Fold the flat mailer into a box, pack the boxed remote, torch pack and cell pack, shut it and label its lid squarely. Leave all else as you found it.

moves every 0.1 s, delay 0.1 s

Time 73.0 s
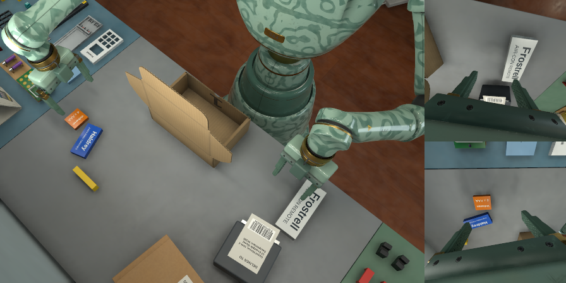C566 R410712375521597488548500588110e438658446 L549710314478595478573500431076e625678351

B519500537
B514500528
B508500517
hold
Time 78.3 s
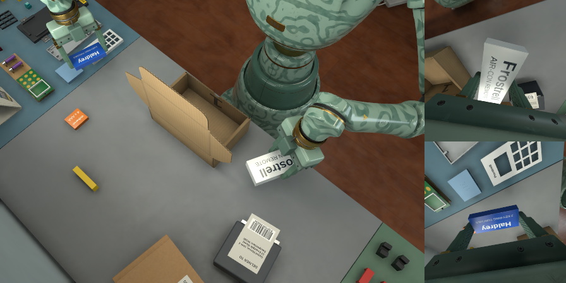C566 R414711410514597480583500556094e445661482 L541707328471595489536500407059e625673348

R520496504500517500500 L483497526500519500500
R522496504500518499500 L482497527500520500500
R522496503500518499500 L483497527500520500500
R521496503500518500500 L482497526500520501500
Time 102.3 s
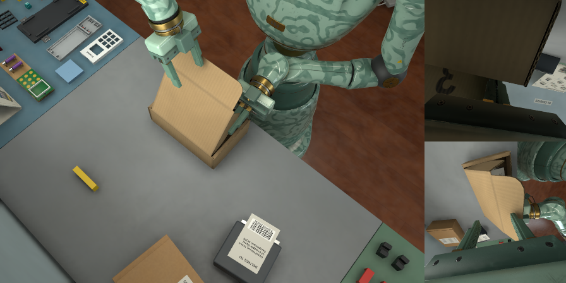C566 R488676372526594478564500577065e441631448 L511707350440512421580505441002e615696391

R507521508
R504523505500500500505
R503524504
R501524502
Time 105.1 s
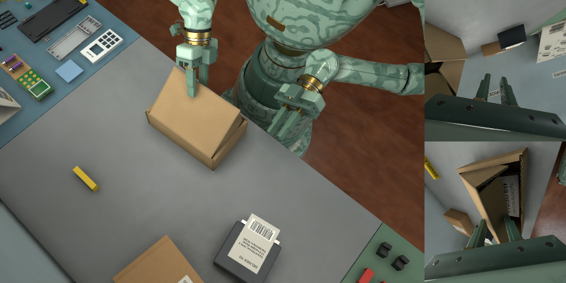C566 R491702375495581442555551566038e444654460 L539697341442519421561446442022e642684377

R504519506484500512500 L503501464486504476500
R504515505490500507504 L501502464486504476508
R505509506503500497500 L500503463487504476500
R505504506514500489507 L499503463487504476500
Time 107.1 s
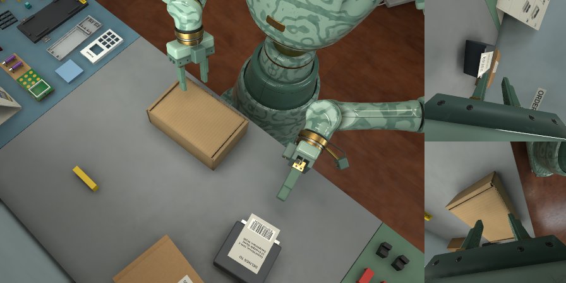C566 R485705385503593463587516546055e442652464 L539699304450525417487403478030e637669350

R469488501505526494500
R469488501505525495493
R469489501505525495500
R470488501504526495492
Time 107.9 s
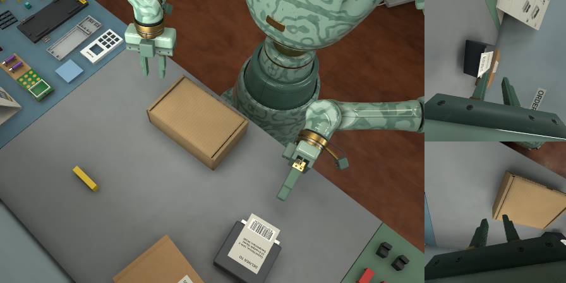C566 R463697386495597474599500484032e438643467 L539699304450525417487403478030e637669350

hold
R501500500
L499505499
L496517495498500501500
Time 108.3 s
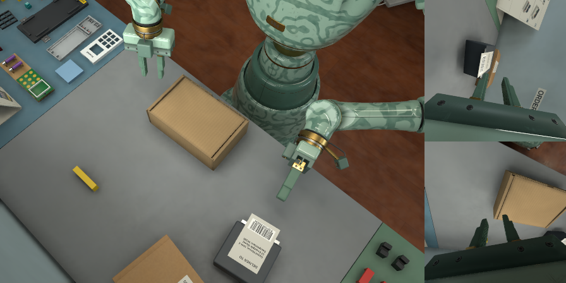C566 R462697386496597475598500483032e438643467 L539699304450525417487403478030e637669350

L494527491496500502500
L493530489495501503500
L492525487496501502492
L489517482497500501500
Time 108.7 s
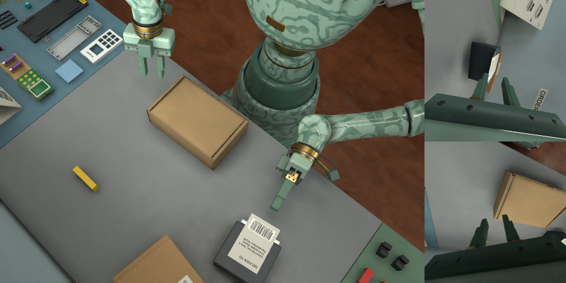C566 R463697386496597475599500483032e438643467 L537710300449519416490402484030e633674352

L488510481499500501500
L489504484e486499493
L493500490
L497499494
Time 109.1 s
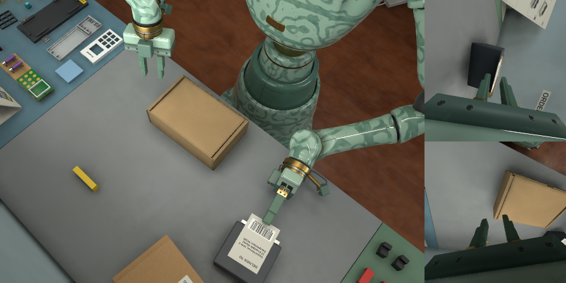C566 R462697386496597475599500483032e438643467 L532714293448517416491401485022e626676351

L499500498
hold
hold
L501499500500500500478
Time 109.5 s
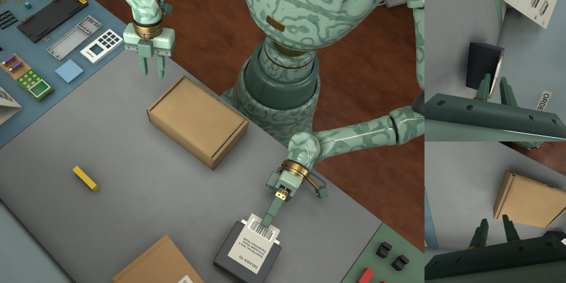C566 R463697386496597475599500483032e438643467 L531714292448517416491402485022e625675350

hold
hold
L500502501
L500500501
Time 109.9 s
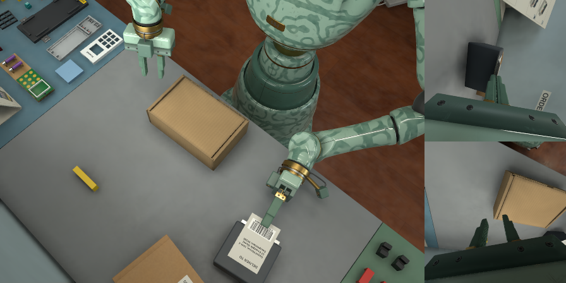C566 R463697386496597475599500483032e438643467 L531713292448517416491401486000e625675350

L501483503
L501464507
L497460521500501500500
L491468533500502500500
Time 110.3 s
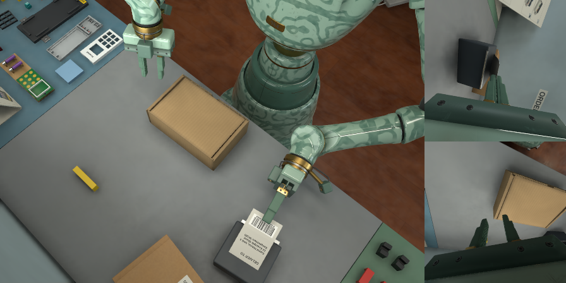C566 R462697385496597475599500483032e438643467 L531704294448517416491402485000e628673349

L485482541500502500500e496508506
L481492546500502500500e489515510
L479498549499503500500e485519515
L479500549499503500500e484520518
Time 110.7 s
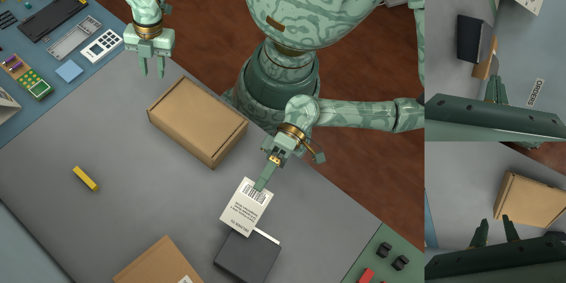C566 R463697386496597475599500483032e438643467 L525698311446518418490402485000e627676351

L480500548e482520520
L480500549500502501500
L480499548500503501500
L480500549500503500500
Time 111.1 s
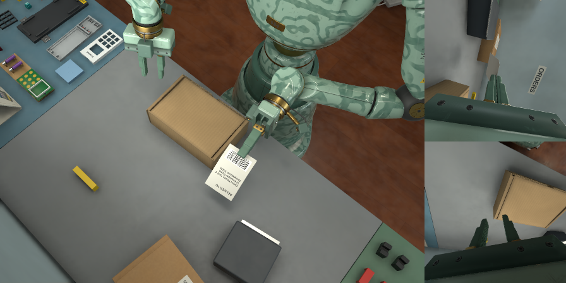C566 R463697386496597475599500483032e438643467 L517698332443517420490401486000e620684360

L480499548500503500500
L480500548500503500500e477515524
L480500548500503500500e476513524
L480500548500503500500e476511526
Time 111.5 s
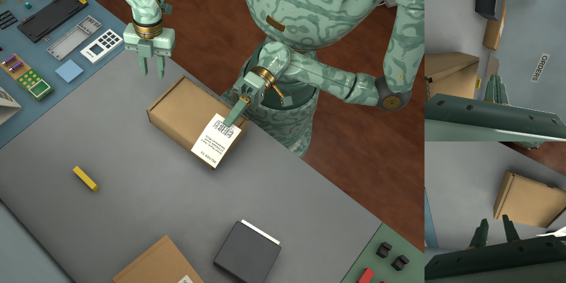C566 R463697386496597475599500483032e438643467 L508698352440517422489402486000e611691370

L480500549500503500500e476509528
L481500547
L487499531500502500500
hold
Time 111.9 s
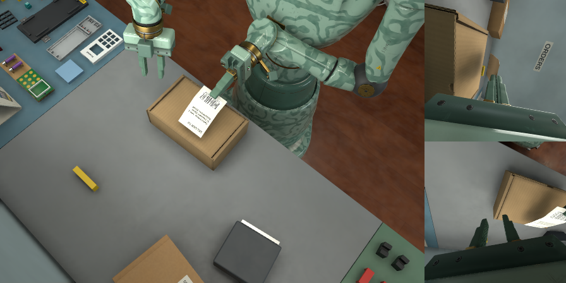C566 R463697386496597475599500483032e438643467 L500698372437517424489402487000e601696382

hold
L501500499
R501500499500501500500 L500501500
R510503488501507500500 L499507501
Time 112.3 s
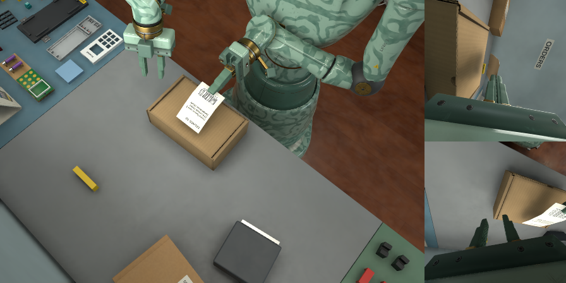C566 R463697386496597475599500483032e438643467 L500698373437518425489402487000e600696384

R522508474502514499500 L498515501
R529510465503518499500 L498519501500499500500
R530510465503519499500 L498520502
R529509466503519499500 L498519503
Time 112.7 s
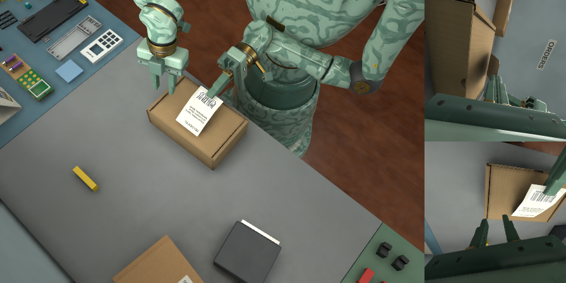C566 R471700375492598479593500463032e442644453 L499704373437517424489402487000e599696385

R529511466502518499500 L498518503
R526520469502516499500 L498512501
R522530475502514499500 L499505500
R513531486501508499500
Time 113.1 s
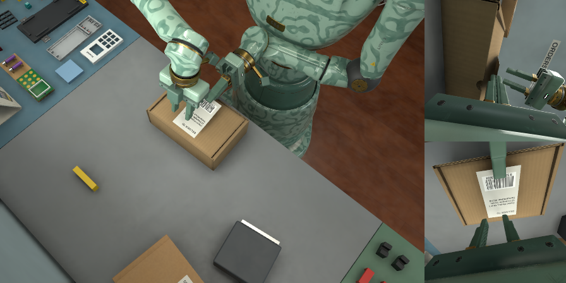C566 R482707361489598486581501442032e453646434 L498711374437517424489402487000e598696387

R505525495 L500499500500500500513
R500515500 L500497501
R499506501499500500500 L500495501
L501496501
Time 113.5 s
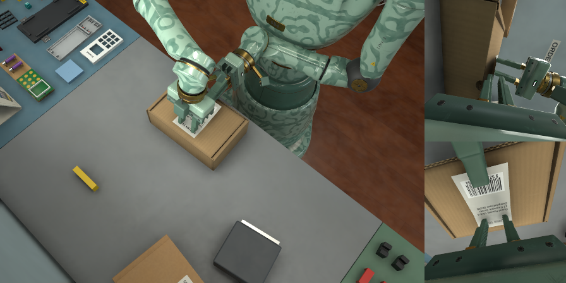C566 R485715359489598487578500438032e460651430 L498710374438517424489401487013e598696387

L502498502
L513495509e509501501
R500503501 L524491515500500500509
R500497501 L532489504
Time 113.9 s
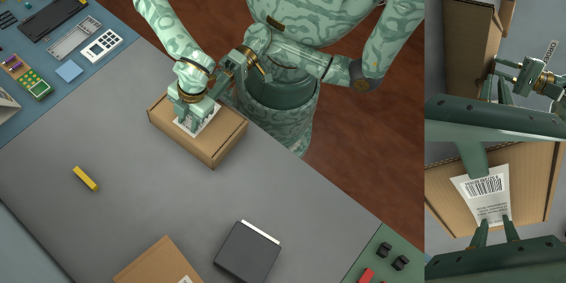C566 R485715359489598486578500437032e460651430 L501708376437517424489402487013e600697387

R502491504 L535489487500500500507
R509491513 L535489475
R517497523 L534489473499499501507e534489475
R516506520 L534490473
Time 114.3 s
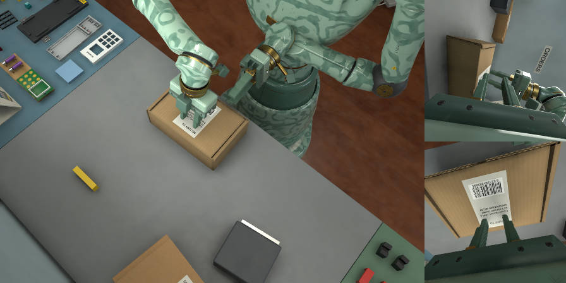C566 R488713363489598486578500438032e457650432 L517703369437517424489402487036e617694380

R508513511 L534490472500499500507
R503511503 L534490472
L533489472500500500507
R501497501 L533490472e533475476
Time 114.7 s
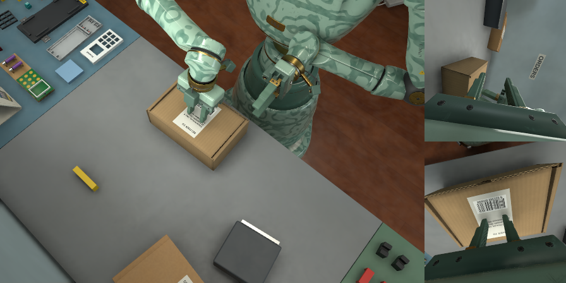C566 R490715366488598486578500437032e457652433 L530700359437518424489402486050e628689373

R503491503 L532490474e531473477
R510490512 L521493483e520481486
R518497523 L509497494
R515507521
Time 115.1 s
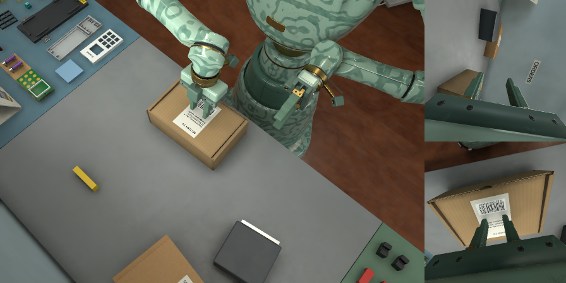C566 R493713369489598486578500438032e456651434 L540696350437518424489402486050e640678364

R507513511
R502510502
R501504501
R501504501
hold
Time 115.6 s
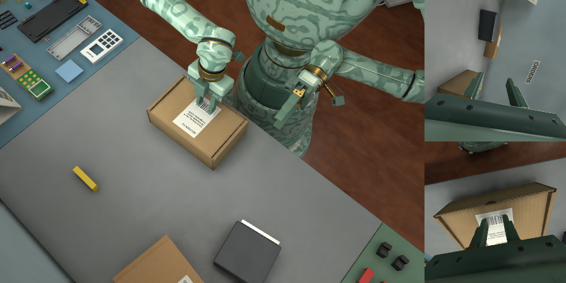C566 R496715373488598486578500437032e456653436 L540696350437517424489402487050e641678364

R501502501
R498488503
R493470506500500499506
R481465512
R470473520500500500506
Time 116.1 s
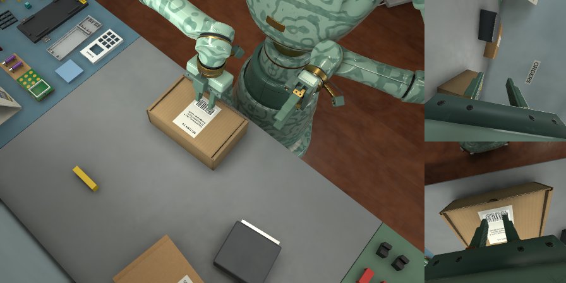C566 R495710375489598486578500438038e454649436 L540696350437517424489402486050e641678364

R463481525
R462484526501500500506
R461486526
R461486526501500500505
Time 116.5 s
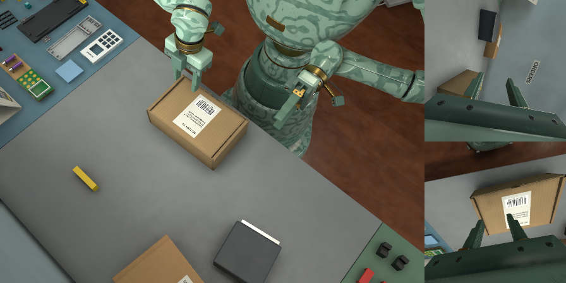C566 R481701384489598486578500438050e443643449 L540696350437517424489402487050e641678364

R461487526
R461486526500500500505
R462486526
R463487525
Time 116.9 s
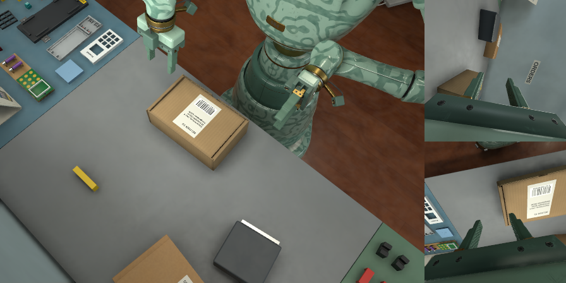C566 R465695395490599486578499438060e437638466 L540696350437517424489402487050e641678364

R476492517
R490496507
R499499500
hold
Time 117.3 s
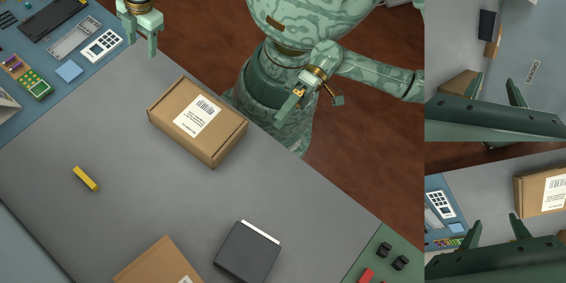C566 R455692402490599486578499438060e435634477 L540696350437517424489402487050e641678364

hold
hold
hold
hold
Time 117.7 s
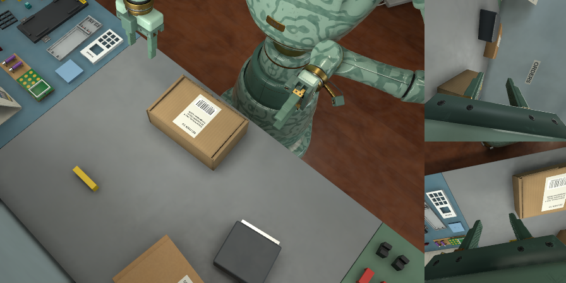C566 R455692402490599486578500438060e435634477 L540696350437517424489402487050e641678364

hold
hold
hold
hold
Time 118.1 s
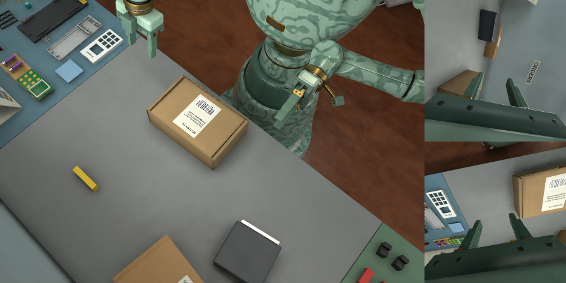C566 R455692402490599486578500438060e435634477 L540696350437517424489402487050e641678364

hold
hold
hold
hold
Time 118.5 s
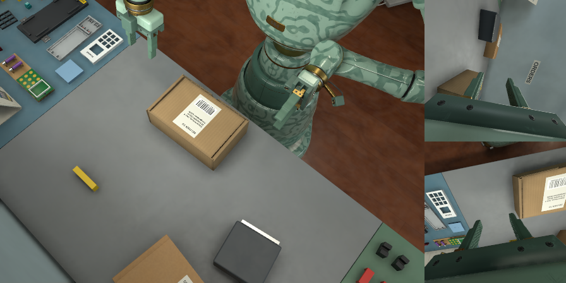C566 R455692402490599486578500438060e435634477 L540696350437517424489402487050e641678364

done
